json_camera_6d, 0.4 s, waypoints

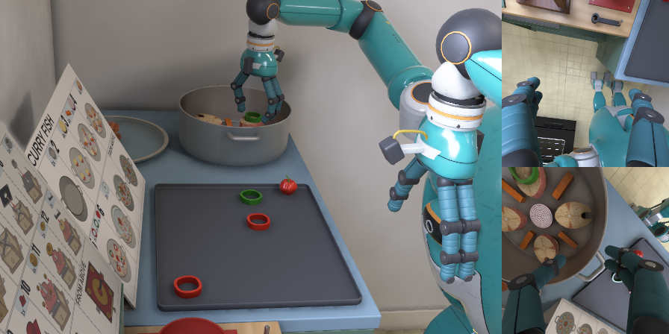R 9 -129 1391, -7 88 47, 80 33 -51, 57, tips 0 -38 146, 12 37 146, -12 37 147. L 211 80 742, -8 89 45, -26 -46 85, 126, tips 0 75 145, 12 -74 147, -12 -74 147. Base. Camera 651, 8 -89 -45
{"right": {"position": [0.009, -0.129, 1.391], "rotation": [0.602, -0.338, 0.724, 0.796, 0.334, -0.505], "gripper": 0.057, "thumb": [0.000, -0.038, 0.146], "index": [0.012, 0.037, 0.146], "middle": [-0.012, 0.037, 0.147]}, "left": {"position": [0.211, 0.080, 0.742], "rotation": [-0.961, 0.047, -0.272, -0.263, -0.457, 0.849], "gripper": 0.126, "thumb": [0.000, 0.075, 0.145], "index": [0.012, -0.074, 0.147], "middle": [-0.012, -0.074, 0.147]}, "base": [0.000, 0.000, 0.000]}

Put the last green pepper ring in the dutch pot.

{"right": {"position": [0.004, -0.030, 1.266], "rotation": [0.591, -0.337, 0.733, 0.803, 0.335, -0.493], "gripper": 0.058, "thumb": [0.000, -0.038, 0.146], "index": [0.012, 0.037, 0.146], "middle": [-0.012, 0.037, 0.147]}, "left": {"position": [0.210, 0.080, 0.742], "rotation": [-0.961, 0.047, -0.273, -0.263, -0.458, 0.849], "gripper": 0.126, "thumb": [0.000, 0.075, 0.145], "index": [0.012, -0.074, 0.147], "middle": [-0.012, -0.074, 0.147]}, "base": [0.000, 0.000, 0.000]}
